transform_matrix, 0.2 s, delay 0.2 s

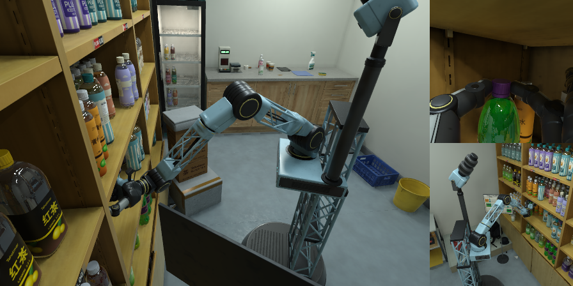R 771 708 1244, 40 89 21, 91 -41 -1, 23, tips 0 -24 175, 30 104 173, 0 22 177, -30 97 175. Base. Camera 274 1145 1832, 19 -83 -52, -97 -24 3
matrix: -0.081 0.911 0.404 0.771 -0.194 -0.412 0.890 0.708 0.978 -0.006 0.210 1.244; gripper: 0.023; thumb: 0.000 -0.024 0.175; index: 0.030 0.104 0.173; middle: 0.000 0.022 0.177; ring: -0.030 0.097 0.175
base: 0.000 0.000 0.000

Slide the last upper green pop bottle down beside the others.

matrix: -0.082 0.911 0.404 0.771 -0.196 -0.412 0.890 0.707 0.977 -0.006 0.213 1.248; gripper: 0.008; thumb: 0.000 -0.001 0.165; index: 0.030 0.101 0.174; middle: 0.000 -0.015 0.159; ring: -0.030 0.095 0.176
